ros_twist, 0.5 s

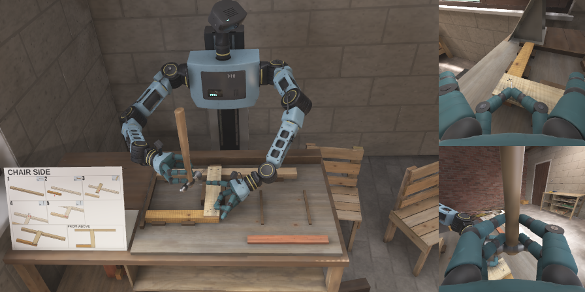R 678 -96 247, 52 85 0, 85 -52 1, 16, tips 19 -16 130, 19 17 130, -19 17 130, -19 -17 130. L 662 -14 85, 35 -87 -36, -93 -37 0, 112, tips 19 91 116, 19 -91 117, -19 -5 129, -19 4 128. Base. Camera 1602 116 1083, -79 -8 -61, -6 100 -6

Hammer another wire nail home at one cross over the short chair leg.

right_twist: {linear: {x: 0.000, y: 0.000, z: 0.000}, angular: {x: 0.00, y: 0.00, z: 0.00}}
right_gripper: {position: 0.001}
right_thumb: {thumb_x: 0.000, thumb_y: 0.000, thumb_z: 0.000}
right_index: {index_x: 0.000, index_y: 0.000, index_z: 0.000}
right_middle: {middle_x: 0.000, middle_y: 0.000, middle_z: 0.000}
right_ring: {ring_x: 0.000, ring_y: 0.000, ring_z: 0.000}
left_twist: {linear: {x: -0.013, y: -0.001, z: 0.000}, angular: {x: 0.10, y: 0.06, z: 0.26}}
left_gripper: {position: 0.112}
left_thumb: {thumb_x: 0.000, thumb_y: 0.000, thumb_z: 0.000}
left_index: {index_x: 0.000, index_y: 0.000, index_z: 0.000}
left_middle: {middle_x: 0.000, middle_y: -0.007, middle_z: 0.005}
left_ring: {ring_x: 0.000, ring_y: 0.005, ring_z: 0.004}
cmd_vel: {linear: {x: 0.000, y: 0.000}, angular: {z: 0.000}}
